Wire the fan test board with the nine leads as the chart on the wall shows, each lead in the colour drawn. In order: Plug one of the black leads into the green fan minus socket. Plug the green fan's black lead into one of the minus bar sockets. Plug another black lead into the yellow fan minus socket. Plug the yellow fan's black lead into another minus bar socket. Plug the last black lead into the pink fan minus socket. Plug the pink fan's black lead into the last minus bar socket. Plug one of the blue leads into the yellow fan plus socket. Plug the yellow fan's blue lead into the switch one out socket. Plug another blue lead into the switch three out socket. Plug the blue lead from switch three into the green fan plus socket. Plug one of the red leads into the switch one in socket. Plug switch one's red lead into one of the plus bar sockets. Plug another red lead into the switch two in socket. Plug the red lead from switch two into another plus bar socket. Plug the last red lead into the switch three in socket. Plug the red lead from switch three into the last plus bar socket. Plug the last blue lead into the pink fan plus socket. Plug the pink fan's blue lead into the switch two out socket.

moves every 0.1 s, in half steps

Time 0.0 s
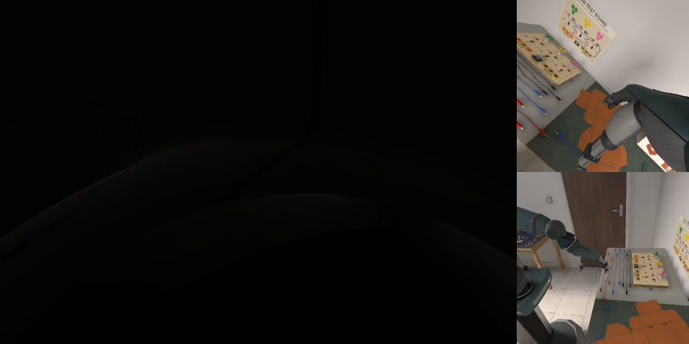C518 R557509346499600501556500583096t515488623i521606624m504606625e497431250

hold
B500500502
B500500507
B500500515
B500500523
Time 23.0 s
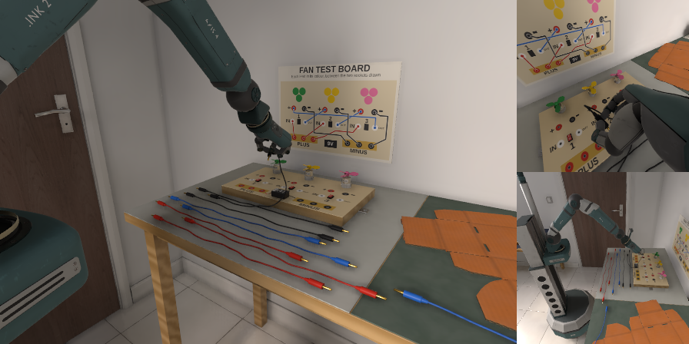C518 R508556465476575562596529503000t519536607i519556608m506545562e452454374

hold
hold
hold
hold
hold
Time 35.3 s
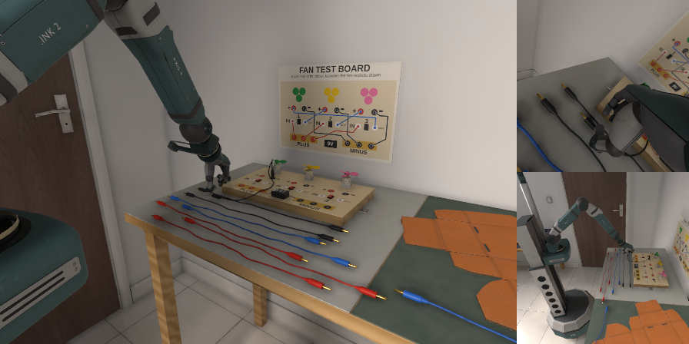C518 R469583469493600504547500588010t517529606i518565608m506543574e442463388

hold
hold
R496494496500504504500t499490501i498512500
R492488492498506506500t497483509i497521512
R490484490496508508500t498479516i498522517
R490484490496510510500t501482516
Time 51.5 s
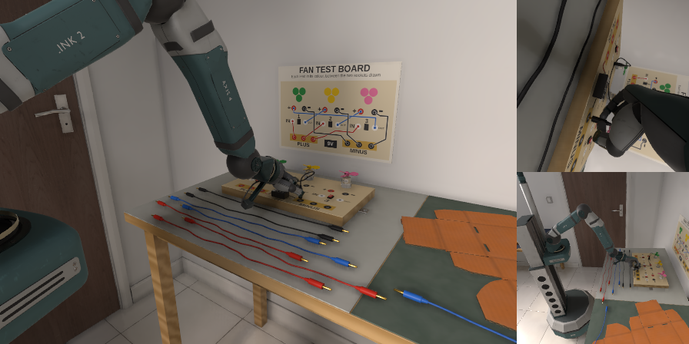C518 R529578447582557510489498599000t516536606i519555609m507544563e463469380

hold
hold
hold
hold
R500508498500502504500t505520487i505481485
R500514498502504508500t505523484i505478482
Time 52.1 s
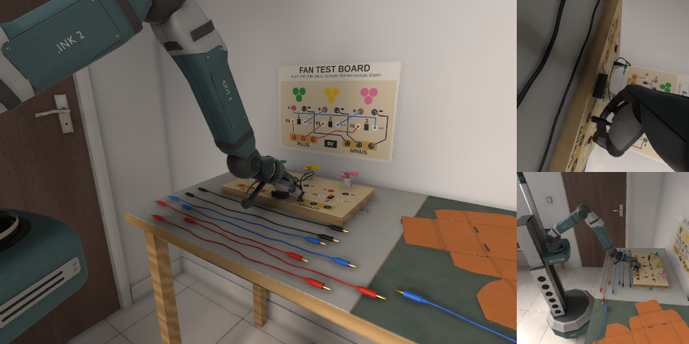C518 R529578447581558510490497599000t517536606i518555609m507545562e464469380

R500518498502504510500t506524484i506477482
R498520496500504510500
R498524498498504510500i506477481
R500526498500504508500
R498528498t504524484
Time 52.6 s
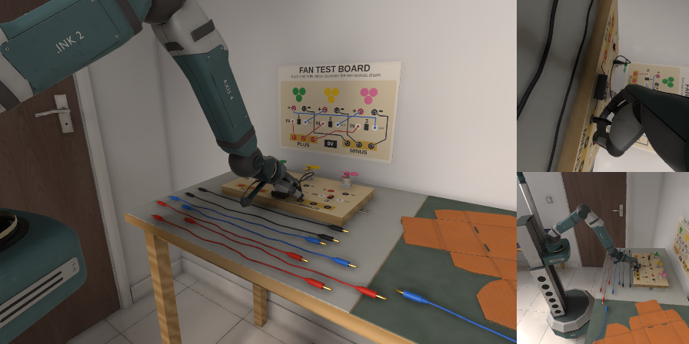C518 R529580447577564508494495600000t517536606i518555609m507545562e464469380

R498530498
R498522498498500502500
hold
R500518498
hold
R500516498t504519489i504481487
R500508500t501507497i501493496
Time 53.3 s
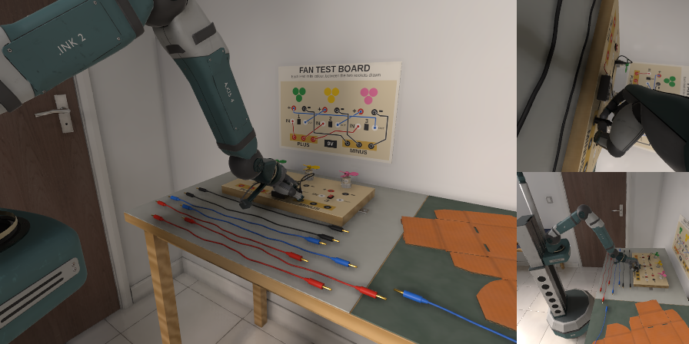C518 R529582447576564508494495600000t515536606i518556609m507545562e464470380

R500498500500500500500t500499500i500501500
Rt500496501i499503500
R500498500t500495501i499506500
R500498498t501490500i499512499m500499505
R494494498t502492500i499509498m500498507
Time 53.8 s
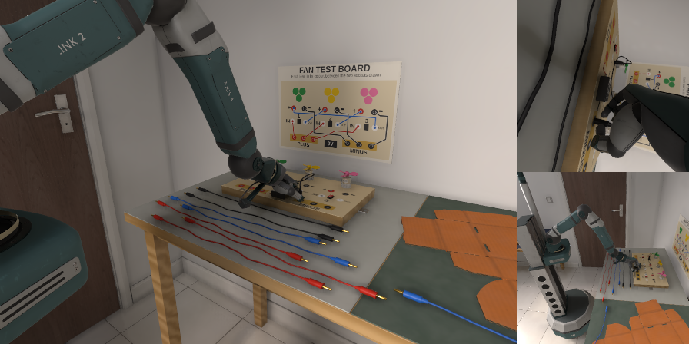C518 R528581447576564508494495600011t515528607i517564609m507545565e464470380

R484482497500498500500t502497500m500499508
R472466497500496500500t502501500i500501500m499499507
R466444491502498502500
R469426487502500506500i500499500
R489416479503508512500m500500501
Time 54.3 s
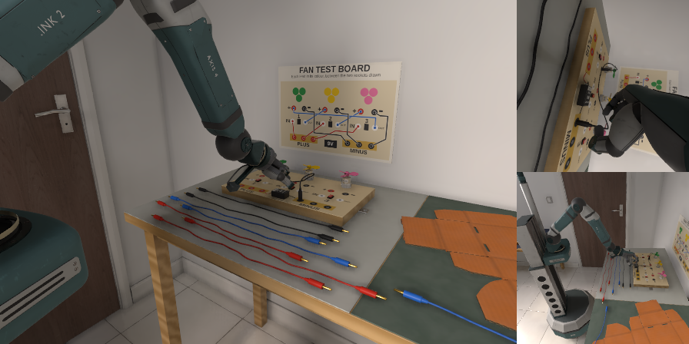C518 R522570445575565509493494600013t517527607i517567608m506543573e458459375

R511416472507516520500
R525436469509522524500
R529460467509524526500
R529484469509526526500
R529494471509526526500
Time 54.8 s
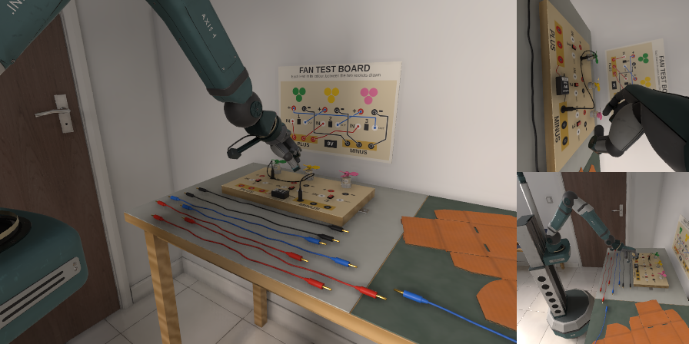C518 R527557436559581501516487598013t517527607i517567608m506543574e454449365

R527500473509526526500
R527504471509526524500
R527504471511528525500
R527506471511528525500
R525506471511528523500
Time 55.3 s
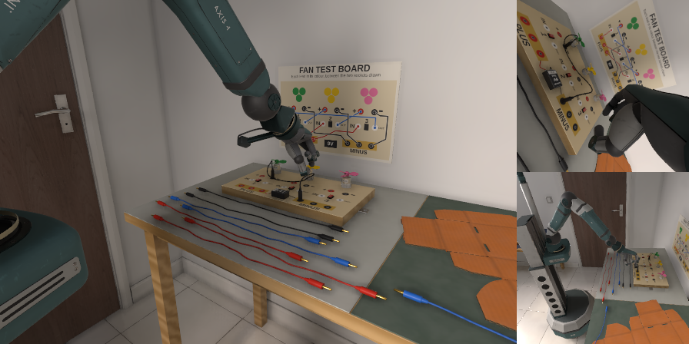C518 R533558429539592497543485589013t517527607i517567608m506543574e457450362

R525506471509528522500
R525506471509528522500
R525506471509528522500
R527504471511530521500
R525504471511530521500
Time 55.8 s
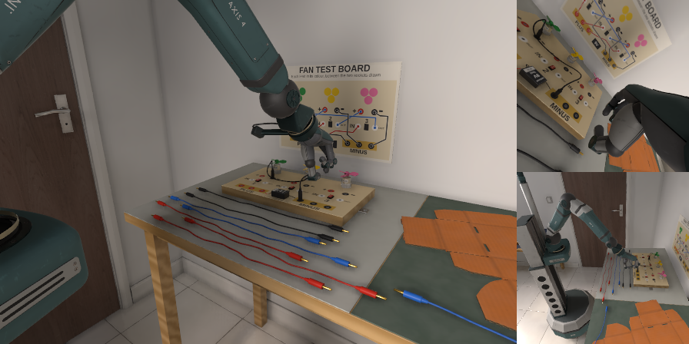C518 R538560422519598499567488573013t517527607i517567608m506543574e460451360

R525506471511530521500
R525508471509530520500
R525516471509530520500
R525526471509530518500
R523550473509528516500
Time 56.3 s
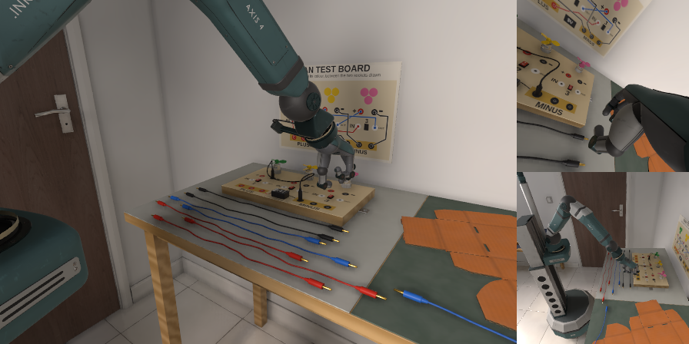C518 R544564415501600505586496551013t517527607i517567608m506543574e465453358

R519570479507524514500
R511580486504514508500
R506576492502506502500
R502558496
R500538498
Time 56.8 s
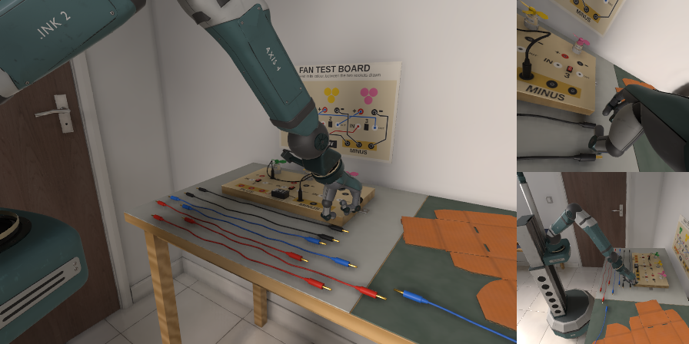C518 R546582413496600508590500543013t517527607i517567608m506543574e474463362

R500518500500500500500
R500508500
hold
hold
hold
R498506504502502500500t500502499i500498499
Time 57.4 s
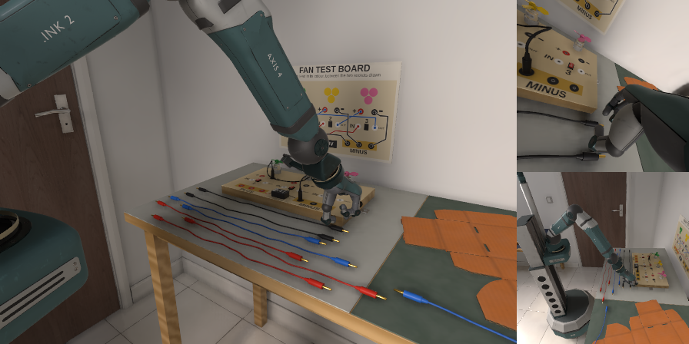C518 R546584413496600508590500543013t517527607i517566608m506543574e475465362

R496514508504506502500t500506498i501494498m500500499
R494518510506506502500t500503499i500497499m500501500
R494518508506506502500t500506498i501494498m500501498
R496518504t500498501i500502501m500500501
R498518500
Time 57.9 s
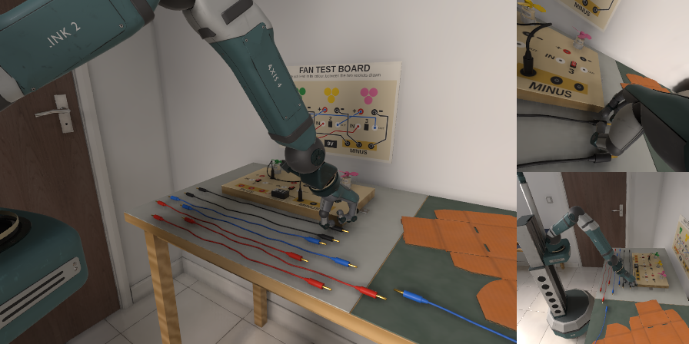C518 R544589415495599512592500539006t517532605i518562607m506543573e476467364

R498516496m500500502
R496510494
R494506494
R494502492500502500500
R494502492
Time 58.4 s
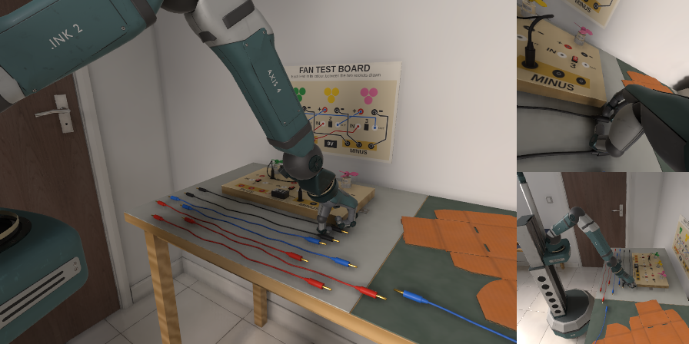C518 R543591413495599512592500539010t517529606i518565607m506544574e477468364

R494504492
hold
R498506498
hold
R498502500
